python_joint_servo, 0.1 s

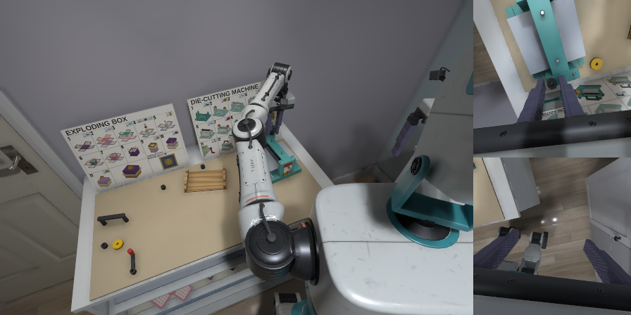R joints 123 51 -95 111 -63 102 -119, 380 -221 257, 0 0 -100, 2 -100 0, 128. L joints 92 11 -80 36 80 -99 41, 636 188 122, 0 6 -100, -29 96 6, 28. Torso joints 346. Base. Camera -136 272 784, 68 6 -73, 3 -100 -6
right.servo_j([2.146, 0.892, -1.652, 1.935, -1.094, 1.780, -2.082])
right.gripper.move(0.128)
left.servo_j([1.604, 0.185, -1.404, 0.622, 1.396, -1.727, 0.714])
left.gripper.move(0.028)
torso.move(0.346)
base.move(0.000, 0.000, 0.000)

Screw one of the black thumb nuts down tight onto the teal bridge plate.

right.servo_j([2.145, 0.894, -1.652, 1.937, -1.095, 1.779, -2.082])
left.servo_j([1.591, 0.185, -1.369, 0.625, 1.359, -1.735, 1.194])
